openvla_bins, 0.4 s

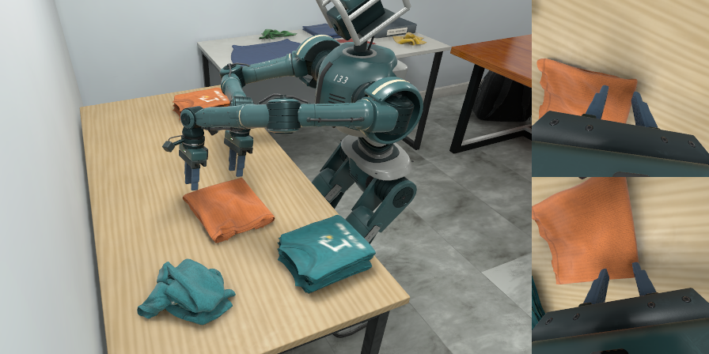R -97 -23 1357, -11 92 37, -51 -37 78, 42. L -230 19 1298, -10 92 37, -51 -37 78, 42. Base. Camera 1619, 0 -82 -57

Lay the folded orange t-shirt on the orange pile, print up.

121 141 160 117 128 125 98 121 141 159 117 128 125 97 128 128 128
